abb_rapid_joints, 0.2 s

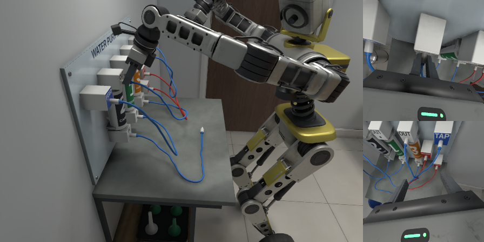R joints 115 60 -77 119 -93 85 47, 455 -204 346, 65 16 -74, 24 -97 0, 82. L joints 111 19 -94 54 -88 79 27, 652 130 299, 47 -8 -88, -16 -99 0, 13. Torso joints 352. Base. Camera 554 850 616, -8 -83 -55, -100 10 1
T_ROB_R: MoveAbsJ [115.2,59.7,-77.2,118.6,-92.6,85.3,47.5], vmax, fine, tool0;
T_ROB_R: g_MoveTo 82.4;
T_ROB_L: MoveAbsJ [111.2,18.6,-94.0,54.4,-88.1,78.6,27.4], vmax, fine, tool0;
T_ROB_L: g_MoveTo 12.9;
Set_torso [351.7];
Set_base [0.0,0.0,0.0];

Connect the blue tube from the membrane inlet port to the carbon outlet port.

T_ROB_R: MoveAbsJ [115.3,59.7,-77.2,118.8,-92.6,85.3,47.6], vmax, fine, tool0;
T_ROB_L: MoveAbsJ [111.4,19.1,-94.0,55.5,-88.0,78.9,27.9], vmax, fine, tool0;
T_ROB_L: g_MoveTo 0.0;
Set_base [-0.4,0.1,0.0];
